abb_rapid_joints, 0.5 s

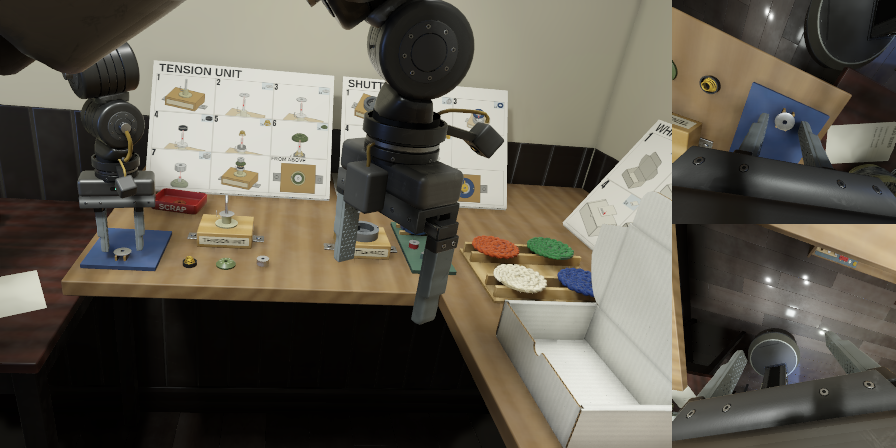R joints 132 21 -128 88 -71 40 151, 566 -238 217, 0 0 -100, 0 -100 0, 110. L joints 114 39 -121 123 -67 7 63, 447 272 35, 0 0 -100, -95 31 0, 42. Torso joints 669. Camera 268 -554 462, 55 73 -41, 82 -56 10
T_ROB_R: MoveAbsJ [132.1,20.6,-128.0,87.9,-71.2,39.5,150.6], vmax, fine, tool0;
T_ROB_R: g_MoveTo 110.0;
T_ROB_L: MoveAbsJ [114.2,38.5,-121.3,123.3,-66.9,7.3,63.1], vmax, fine, tool0;
T_ROB_L: g_MoveTo 42.5;
Set_torso [668.9];

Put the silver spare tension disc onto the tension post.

T_ROB_L: MoveAbsJ [113.0,38.5,-121.5,123.2,-66.5,6.0,63.0], vmax, fine, tool0;
T_ROB_L: g_MoveTo 19.5;
